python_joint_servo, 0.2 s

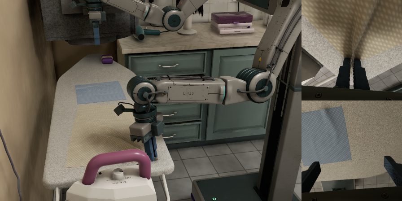R joints 48 0 68 0 -116 0, 723 -240 1085, 0 0 -100, 0 -100 0, 110. L joints 27 14 70 5 -104 -49, 603 393 894, -12 11 -99, -69 -73 0, 6. Torso joints 918. Camera 764 1209 1482, -17 -88 -44, -98 19 0
right.servo_j([0.834, 0.000, 1.184, 0.000, -2.017, 0.000])
right.gripper.move(0.110)
left.servo_j([0.469, 0.238, 1.229, 0.087, -1.819, -0.860])
left.gripper.move(0.006)
torso.move(0.918)

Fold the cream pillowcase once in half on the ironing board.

right.servo_j([0.837, -0.001, 1.179, -0.002, -2.015, 0.001])
left.servo_j([0.475, 0.240, 1.211, 0.086, -1.807, -0.863])
left.gripper.move(0.000)
